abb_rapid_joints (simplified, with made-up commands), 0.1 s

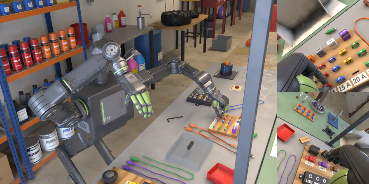R joints 136 38 -84 96 -81 101 -120, 421 -142 1184, 0 0 -100, 100 0 0, 96, tips 15 -12 123, 21 106 124, 4 106 125, -13 107 122, -28 104 102. L joints -33 93 38 115 67 -66 48, 452 437 895, 4 1 -100, -96 -27 -4, 0, tips 15 -39 124, 17 -54 125, 7 -44 66, -9 -40 59, -21 -40 53. Torso joints 289. Base. Camera 1055 -758 1676, -64 63 -44, 72 69 -5
T_ROB_R: MoveAbsJ [136.1,37.7,-84.1,96.5,-81.4,100.6,-120.0], v10, fine, tool0;
T_ROB_R: g_MoveTo 96.0;
T_ROB_R: Set_thumb [14.9,-12.0,123.1];
T_ROB_R: Set_index [21.1,105.6,124.2];
T_ROB_R: Set_middle [3.9,106.3,125.3];
T_ROB_R: Set_ring [-12.5,106.7,121.6];
T_ROB_R: Set_little [-28.1,104.3,102.2];
T_ROB_L: MoveAbsJ [-32.5,93.4,38.2,114.9,66.8,-65.5,47.9], v10, fine, tool0;
T_ROB_L: g_MoveTo 0.0;
T_ROB_L: Set_thumb [15.1,-39.0,123.8];
T_ROB_L: Set_index [16.6,-54.5,125.4];
T_ROB_L: Set_middle [6.7,-44.0,66.3];
T_ROB_L: Set_ring [-9.4,-40.0,58.9];
T_ROB_L: Set_little [-21.0,-39.7,53.2];
Set_torso [289.0];
Set_base [0.0,0.0,0.0];

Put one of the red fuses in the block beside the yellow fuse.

T_ROB_L: MoveAbsJ [-30.2,93.3,39.6,114.6,69.1,-68.4,46.1], v100, fine, tool0;
T_ROB_L: g_MoveTo 0.3;
T_ROB_L: Set_thumb [16.6,-48.1,120.9];
T_ROB_L: Set_index [18.0,-45.4,122.2];
T_ROB_L: Set_middle [6.7,-44.0,64.1];
T_ROB_L: Set_ring [-9.5,-41.0,56.7];
T_ROB_L: Set_little [-20.9,-40.5,52.0];
